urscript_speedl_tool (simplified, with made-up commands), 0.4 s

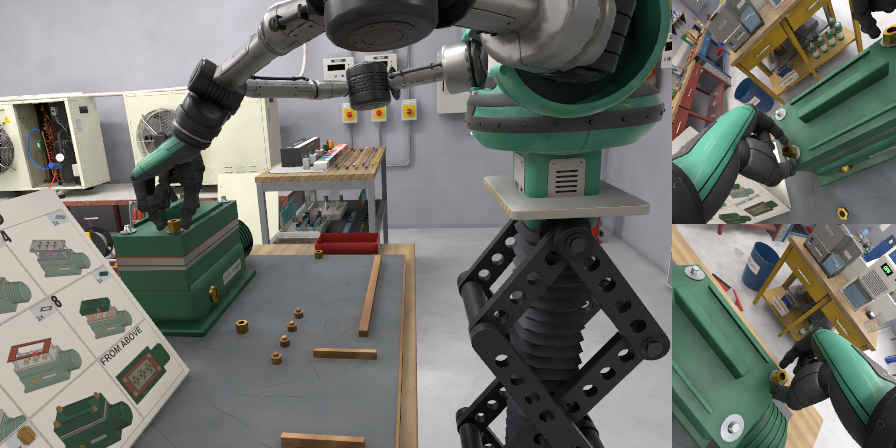R -313 178 924, 0 100 1, -97 1 -22, 13, tips 15 27 124, 15 66 126, 6 44 74, -10 40 66, -21 39 59. L -265 179 710, 0 100 0, 100 -1 -9, 13, tips 15 -27 124, 15 -66 125, 6 -44 75, -10 -40 66, -21 -39 59. Base. Camera 374, -2 27 96, 100 6 0

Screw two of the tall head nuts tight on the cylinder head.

right: speedl(in_tool([-0.002, -0.001, 0.000, 0.00, 0.00, 0.00]), a=5)
right: rq_move(223)
right: set_thumb([0.000, 0.000, 0.000])
right: set_index([0.000, 0.000, 0.000])
right: set_middle([0.000, 0.000, 0.000])
right: set_ring([0.000, 0.000, 0.000])
right: set_little([0.000, 0.000, 0.000])
left: speedl(in_tool([0.004, 0.004, -0.004, 0.00, 0.00, 0.00]), a=5)
left: rq_move(222)
left: set_thumb([0.000, 0.000, 0.000])
left: set_index([0.000, 0.000, 0.000])
left: set_middle([0.000, 0.000, 0.000])
left: set_ring([0.000, 0.000, 0.000])
left: set_little([0.000, 0.000, 0.000])
set_base([0.000, 0.000, 0.000])
